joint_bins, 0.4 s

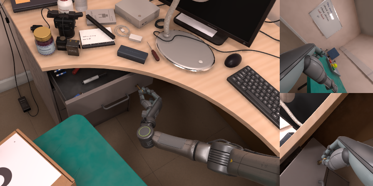R joints 15 28 49 120 68 15, 556 -793 595, 67 -72 -17, -73 -68 0, 0, tips 18 47 148, 28 63 149, 7 63 149, -12 51 66, -27 50 60. L joints -4 15 114 -16 -17 119, 629 331 816, 84 -55 5, -54 -84 -6, 114, tips 18 13 147, 25 -124 148, 5 -124 149, -15 -125 145, -33 -123 122. Torso joints 600. Camera 490 -29 1622, 6 -59 -80, -97 -21 8

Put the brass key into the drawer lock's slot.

131 128 123 127 126 130 0 128 128 128 128 128 128 128 128 128 128 128 128 128 128 128 128 128 128 128 128 128 255 128 128 128 128 128 128 128 128 128 128 128 128 128 128 128 128
